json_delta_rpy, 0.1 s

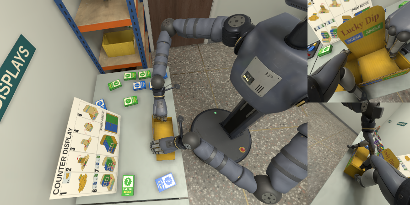R 480 -124 40, 6 16 -98, 34 92 17, 0, tips 16 41 122, 16 56 124, 7 45 64, -10 43 57, -22 41 52. L 523 -7 14, -9 -25 -96, -97 23 3, 96, tips 15 36 106, 21 -130 107, 4 -130 108, -13 -131 105, -30 -124 85. Base. Camera 590 194 829, -11 -49 -87, -91 39 -11

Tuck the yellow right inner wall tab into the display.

{"right": {"position": {"x": 0.0, "y": -0.5, "z": -1.5}, "thumb": {"thumb_x": -0.1, "thumb_y": -5.7, "thumb_z": 3.6}, "index": {"index_x": -1.6, "index_y": 6.2, "index_z": 4.4}, "ring": {"ring_x": 0.4, "ring_y": 0.9, "ring_z": -0.6}, "little": {"little_x": 0.1, "little_y": 1.2, "little_z": -1.5}}}
